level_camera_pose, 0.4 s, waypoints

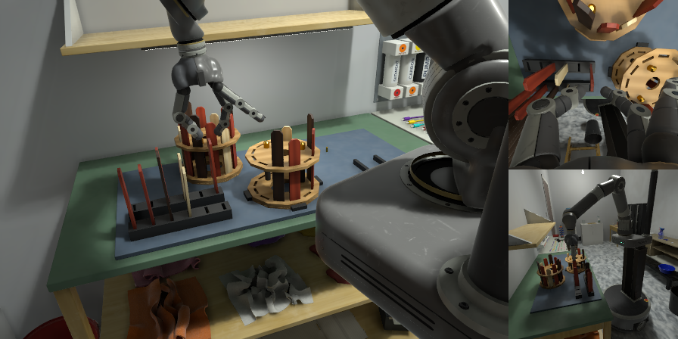R -130 308 820, 6 100 2, 95 -7 30, 26, tips 0 -26 176, 30 122 159, 0 23 178, -30 125 157. Base. Camera 521, -3 46 89, 100 6 0
R468577455506600502595493530026t500500500i500500500m500500500r500500500 B500500500

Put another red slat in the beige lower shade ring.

R468578455506600502595493530024t500502500i500503497m500498500r500499501
